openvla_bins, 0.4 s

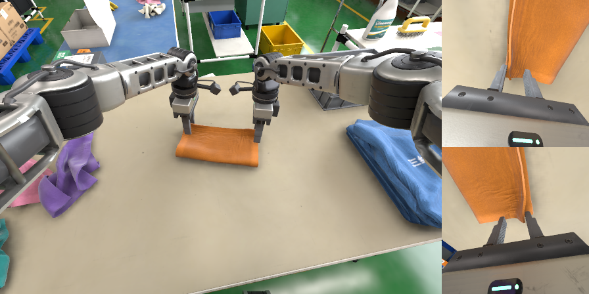R 114 -41 636, -3 75 66, 14 -65 74, 40. L -101 -68 654, -2 68 73, -14 72 -68, 36. Base. Head 0 53. Camera 519, 0 -60 -80

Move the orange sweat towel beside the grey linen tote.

128 121 122 137 129 127 93 128 121 122 139 129 127 83 128 128 128 128 128
